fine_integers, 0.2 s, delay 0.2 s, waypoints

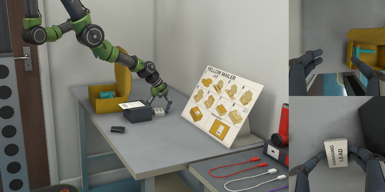R 610 -192 818, 2 4 -100, -94 33 0, 64, tips 0 -41 146, 12 38 147, -12 41 147. L 445 276 1035, 33 -11 -94, -15 -99 6, 70, tips 0 44 144, 12 -43 145, -12 -43 145. Base. Camera -164 -1618 1429, 41 86 -31, 90 -43 0
61025,-19162,81769,-17917,25305,394,6375,0,-4137,14580,1151,3822,14671,-1152,4073,14705,44510,27625,103526,30026,-2055,5308,7018,0,4397,14387,1151,-4328,14480,-1151,-4335,14484,0,0,0

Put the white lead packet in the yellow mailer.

61066,-19180,81841,-18016,25264,515,5470,0,-3637,14580,1152,3322,14671,-1151,3573,14705,44502,27633,103530,30018,-2047,5404,6988,0,4371,14368,1152,-4319,14488,-1151,-4369,14495,12,-22,-2
